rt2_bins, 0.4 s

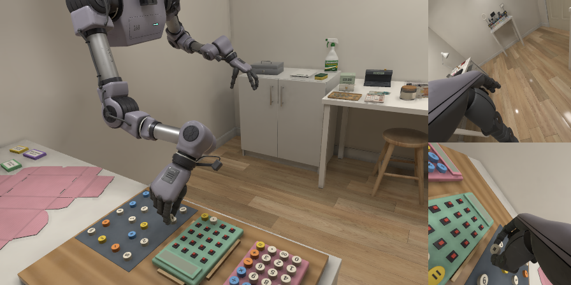R 399 -481 83, -25 -2 -97, -10 -99 5, 8, tips 15 30 124, 22 61 125, 5 44 66, -12 41 59, -27 39 54. L 326 366 202, 0 0 -100, -100 0 0, 96, tips 15 12 123, 26 -105 124, 5 -106 125, -16 -106 122, -40 -102 103. Base. Camera 800 -1012 588, -39 82 -42, 91 40 -8

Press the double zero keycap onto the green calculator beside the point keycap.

0 107 122 124 124 165 162 255 128 128 128 128 128 128 128 128 128 128 128 128 128 128 128 128 128 128 128 128 128 0 128 128 128 128 128 128 128 128 128 128 128 128 128 128 128 128 128 128
